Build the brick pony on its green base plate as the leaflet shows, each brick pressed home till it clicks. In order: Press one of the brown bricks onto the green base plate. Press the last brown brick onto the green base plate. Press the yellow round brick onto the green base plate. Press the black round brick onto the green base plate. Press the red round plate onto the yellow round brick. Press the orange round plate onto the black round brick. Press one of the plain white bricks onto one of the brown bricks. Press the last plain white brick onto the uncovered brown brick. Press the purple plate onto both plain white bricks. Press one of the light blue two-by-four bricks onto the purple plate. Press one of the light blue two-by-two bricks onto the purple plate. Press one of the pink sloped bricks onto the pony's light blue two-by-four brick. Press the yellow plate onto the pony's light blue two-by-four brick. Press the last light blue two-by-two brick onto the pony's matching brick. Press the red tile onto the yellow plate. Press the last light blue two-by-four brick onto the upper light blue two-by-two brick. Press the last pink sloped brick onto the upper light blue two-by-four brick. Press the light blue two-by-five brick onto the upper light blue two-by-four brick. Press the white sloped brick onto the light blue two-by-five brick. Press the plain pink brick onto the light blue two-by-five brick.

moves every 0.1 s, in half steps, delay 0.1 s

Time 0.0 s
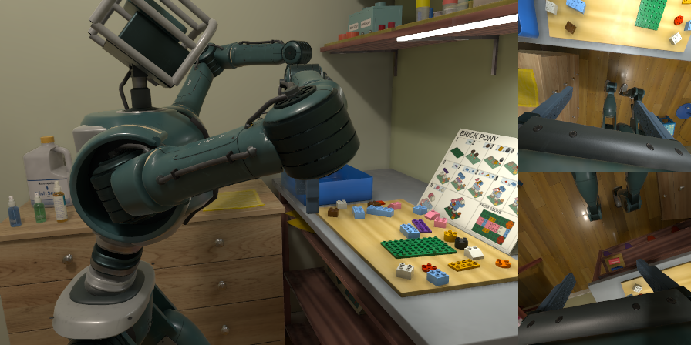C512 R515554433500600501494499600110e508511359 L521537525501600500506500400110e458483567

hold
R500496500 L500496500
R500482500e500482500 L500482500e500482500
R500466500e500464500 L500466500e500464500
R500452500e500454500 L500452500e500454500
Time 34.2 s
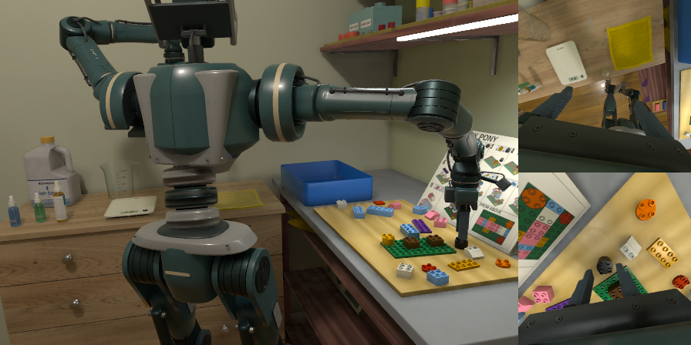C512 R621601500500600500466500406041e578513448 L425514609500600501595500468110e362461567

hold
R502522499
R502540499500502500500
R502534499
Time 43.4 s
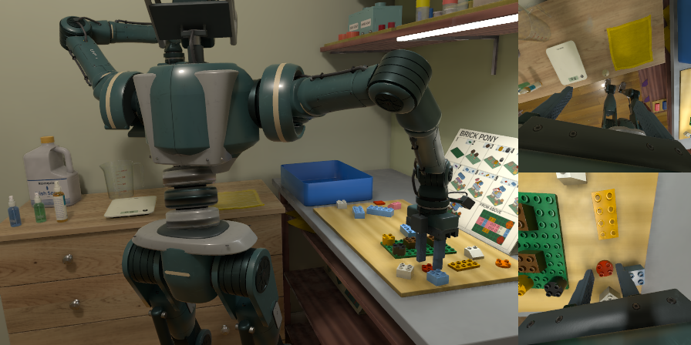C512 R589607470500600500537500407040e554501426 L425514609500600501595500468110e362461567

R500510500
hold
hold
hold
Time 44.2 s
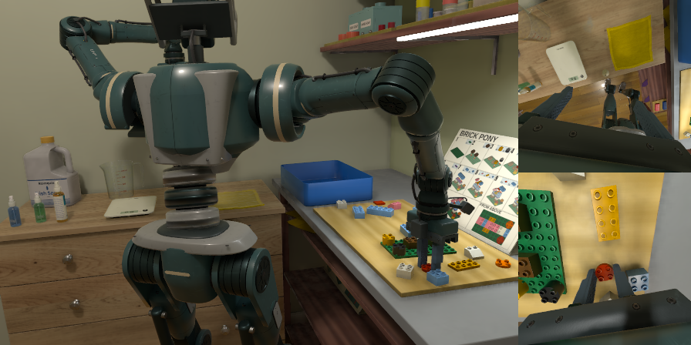C512 R589609470500600500537500407030e555502427 L425514609500600501595500468110e362461567

R500492500
R500476500
R496462513500504500500e486490494
R487452536500510500500e488488495
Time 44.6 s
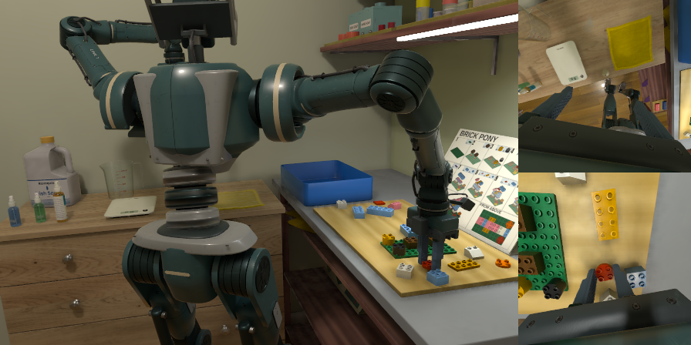C512 R589605471500600500536500407030e553500426 L425514609500600501595500468110e362461567

R480454562500514500500e504496503
R473464583498518501500e529504517
R467478599500520500500e545520527
R467486602500520500500
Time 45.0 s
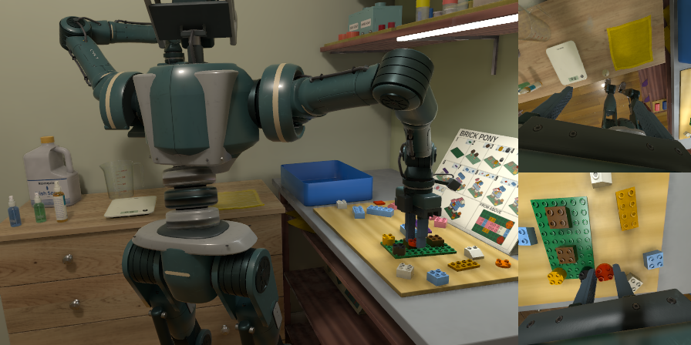C512 R583597487500600500524500403030e558501429 L425514609500600501595500468110e362461567

R468492597500520500500
R470500587500518500500
R477510565502514499500
R488520538
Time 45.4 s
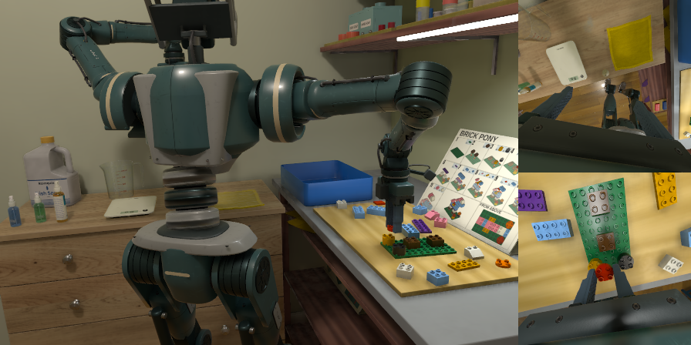C512 R577596503500600500513500401030e568505436 L425514609500600501595500468110e362461567

R497522515
R499514503
R500506500500502500500
hold
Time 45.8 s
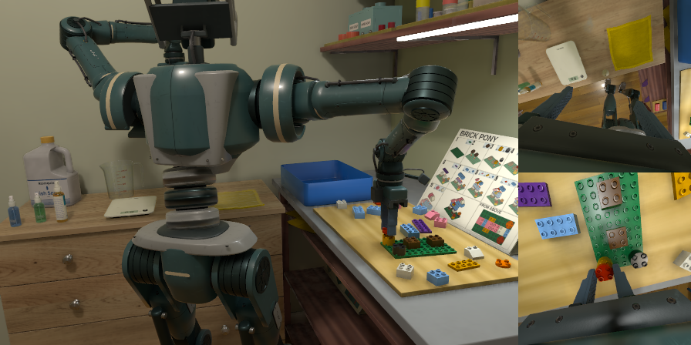C512 R576599506500600500511500401030e573507441 L425514609500600501595500468110e362461567

hold
hold
R499506498
R501512497
R502512499
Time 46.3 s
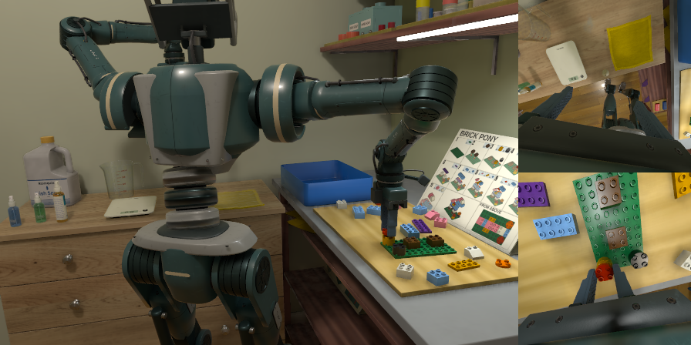C512 R576600506500600500510500401030e573507442 L425514609500600501595500468110e362461567

R502510499
hold
hold
hold
R500512500
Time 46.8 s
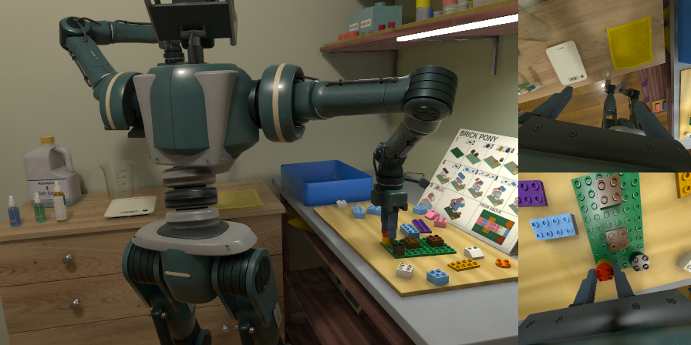C512 R577602506500600500510500401030e573507442 L425514609500600501595500468110e362461567

R499520498
R499520498503500501500
hold
R499510498
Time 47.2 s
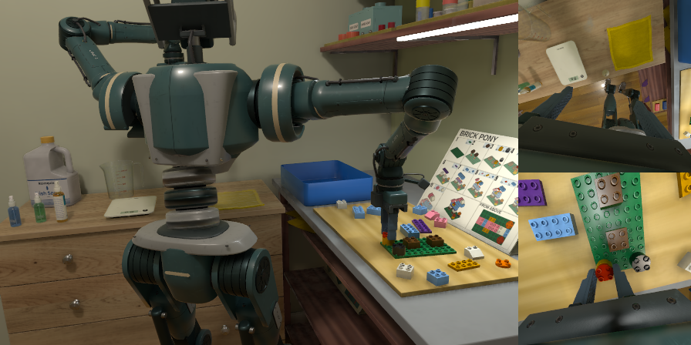C512 R577602506501600501510500401030e574507443 L425514609500600501595500468110e362461567

R499502498e495504494
R499500498e494504492
R499500498500500500500
hold
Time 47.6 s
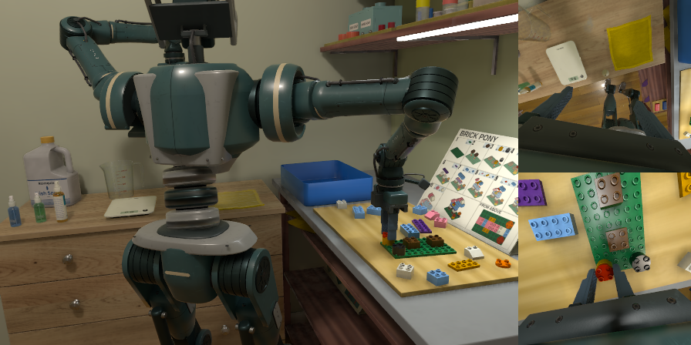C512 R577602506500600501510501401030e573508442 L425514609500600501595500468110e362461567

hold
R500500500500500500511
hold
hold
hold
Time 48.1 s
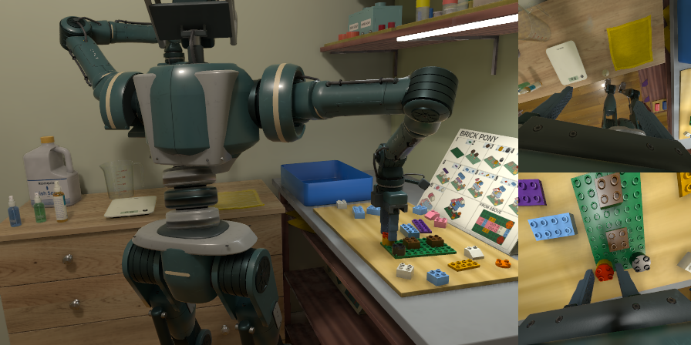C512 R577602506500600501510501401041e573508442 L425514609500600501595500468110e362461567

R500498500
R500484500
R505468497500502500500
R529462486500506500500
R552464469500514500500
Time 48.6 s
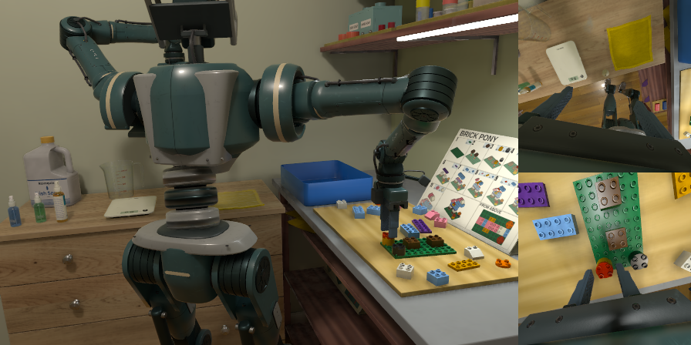C512 R577599506500600501510501401041e572507440 L425514609500600501595500468110e362461567

R576476455500520500500e469494471
R591488445498522501500e478502478
R598498441498522501500e487506487
R595502440500522500500e496502497
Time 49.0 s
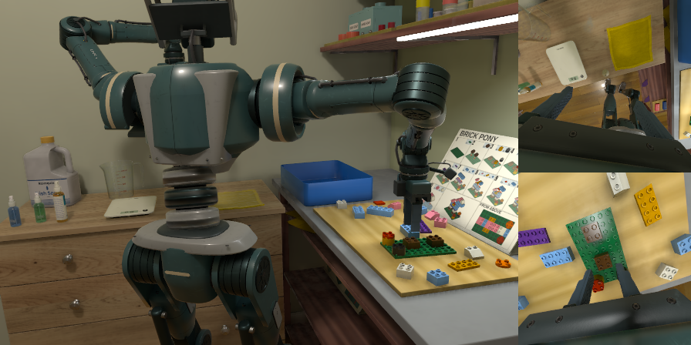C512 R591594497500600501497501400041e566506434 L425514609500600501595500468110e362460567

R595504440499522498500e500508500
R597504440499524498500e507512505
R598506441499524498500e516512514
R596508442500522500500e524514521
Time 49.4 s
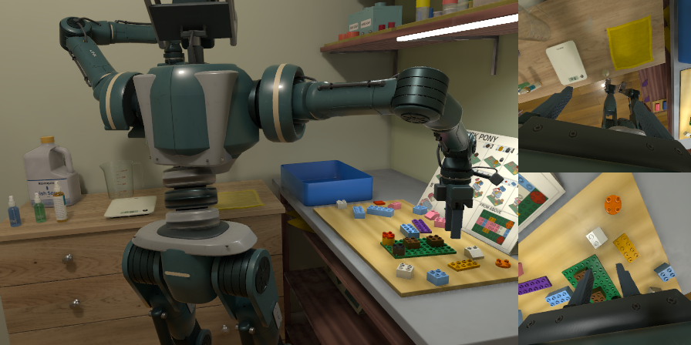C512 R614594483500600501479501402041e567508435 L425514609500600501595500468110e362461567

R586514448497520499500e526516525
R570520458499518498500
R546526472499512498500
R522526486
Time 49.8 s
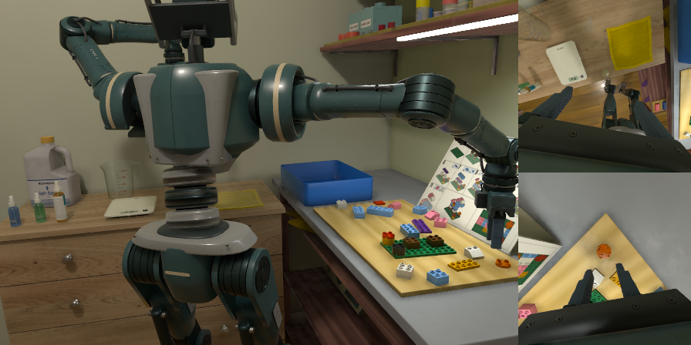C512 R630597474500600500466500406041e571511439 L425514609500600501595500468110e362461567

R506520495
R502510499
R500504500
hold
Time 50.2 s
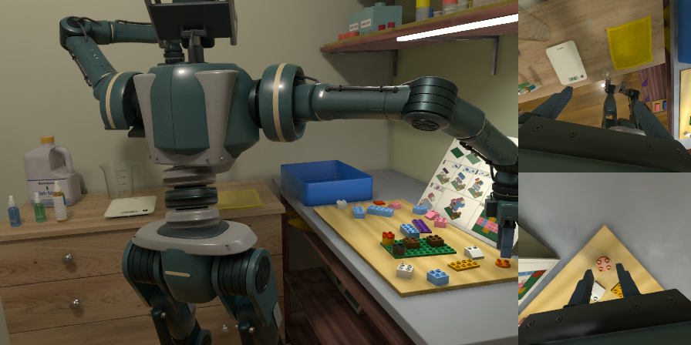C512 R633601472500600500464500407041e573512442 L425514609500600501595500468110e362461567

hold
hold
R500516500
R503532501
